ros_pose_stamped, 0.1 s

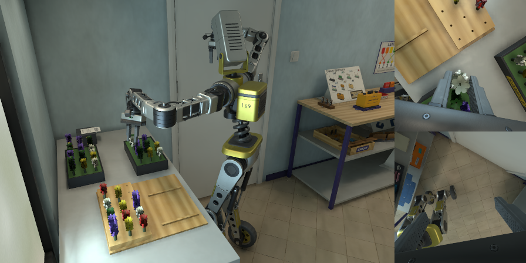R 297 -358 475, 0 0 -100, 0 -100 0, 110. L 376 422 227, -2 27 -96, 100 10 0, 28. Base. Camera -467 1410 839, 41 -81 -41, -89 -45 0
right_pose: {position: {x: 0.2971, y: -0.3582, z: 0.4749}, orientation: {x: 1.000, y: 0.000, z: 0.000, w: 0.001}}
right_gripper: {position: 0.1100}
left_pose: {position: {x: 0.3756, y: 0.4223, z: 0.2274}, orientation: {x: -0.665, y: -0.735, z: -0.092, w: 0.099}}
left_gripper: {position: 0.0280}
base: {forward: 0.0000, left: 0.0000, turn_left: 0.000}

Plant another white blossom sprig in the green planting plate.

right_pose: {position: {x: 0.2971, y: -0.3583, z: 0.4748}, orientation: {x: 1.000, y: 0.000, z: 0.001, w: 0.000}}
left_pose: {position: {x: 0.3853, y: 0.3682, z: 0.2334}, orientation: {x: -0.665, y: -0.735, z: -0.090, w: 0.098}}
left_gripper: {position: 0.0000}
base: {forward: -0.0001, left: 0.0000, turn_left: 0.000}
